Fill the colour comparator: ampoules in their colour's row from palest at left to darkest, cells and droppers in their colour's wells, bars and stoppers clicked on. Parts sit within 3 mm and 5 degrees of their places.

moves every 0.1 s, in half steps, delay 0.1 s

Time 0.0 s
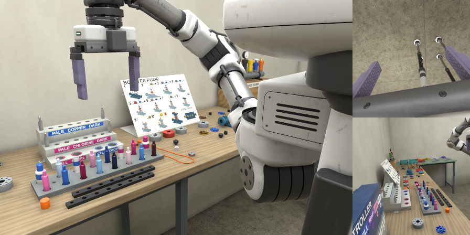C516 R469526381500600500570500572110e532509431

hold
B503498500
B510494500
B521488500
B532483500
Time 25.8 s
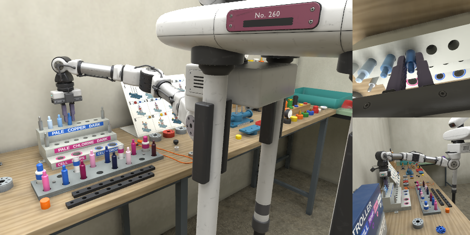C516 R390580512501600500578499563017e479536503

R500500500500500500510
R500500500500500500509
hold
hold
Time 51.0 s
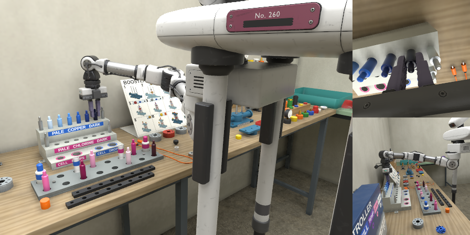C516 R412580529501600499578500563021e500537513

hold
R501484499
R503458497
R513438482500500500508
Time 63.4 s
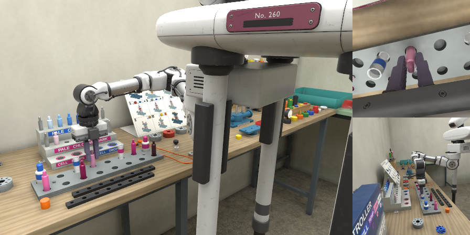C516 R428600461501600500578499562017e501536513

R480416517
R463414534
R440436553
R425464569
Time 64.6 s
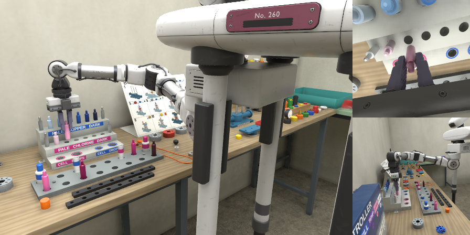C516 R393583492501600499578499562017e482535505

R499510501
hold
hold
hold
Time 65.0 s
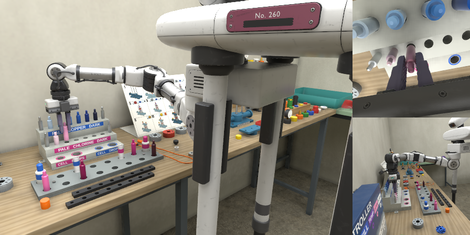C516 R393585493501600500578499562017e482535505

R500506500
R500516497
R501524499
R500526500
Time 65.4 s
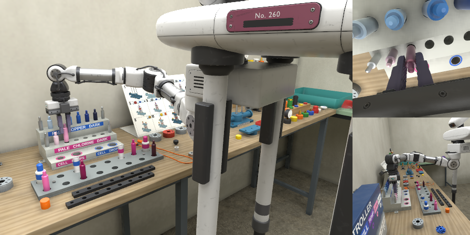C516 R393587493501600500578499562017e482537505

R500528500499498501500
R499530499
R500520500500500500500
R500508500
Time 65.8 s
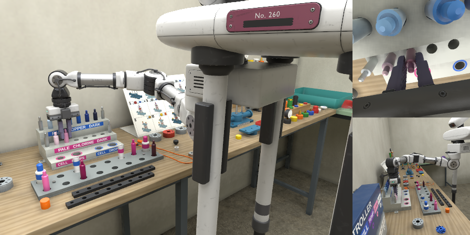C516 R393593493501600500578500563017e482539506

hold
hold
R500500500500500500510
R500500500500500500509
hold
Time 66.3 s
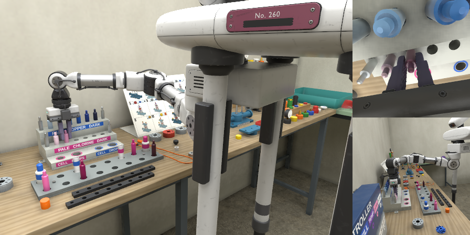C516 R393593493501600500578500563024e482539506

hold
R500486500
R500460500
R500430494
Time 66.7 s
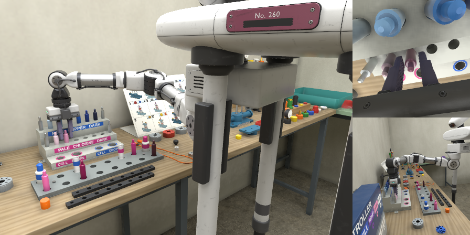C516 R393590493500600500578500563026e482538506

R503410483
R507418459500500500508
R512446429
R518480407
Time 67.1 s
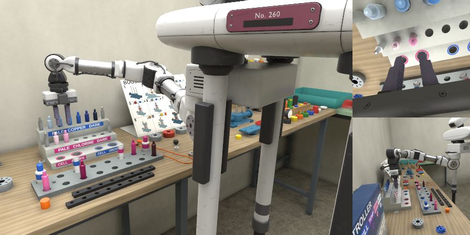C516 R394574485500600500578500563026e482530503

R519508397
R519520394
R519526394
R519526394
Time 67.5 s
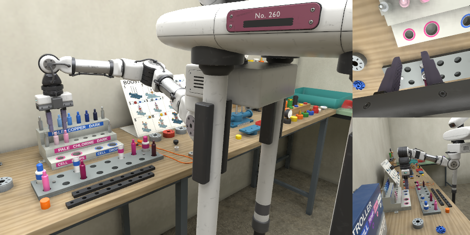C516 R398577464500600500578500563034e479529501

R518526395
R518524395
R518524395e469492474
R519524397e465494470
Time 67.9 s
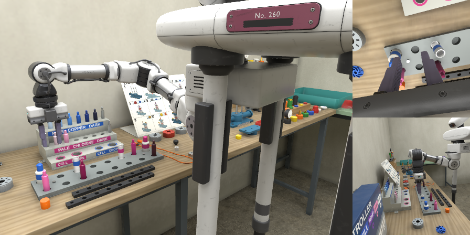C516 R401582443500600500578500563034e474529497

R519524397
R516522411
R513518431
R507510456
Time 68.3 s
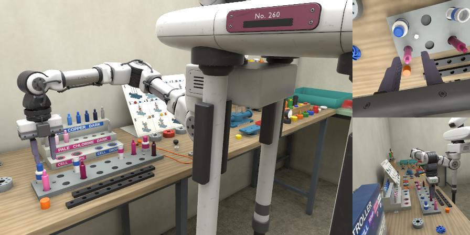C516 R405587425500600500578500563034e466529491

hold
hold
hold
R500500500
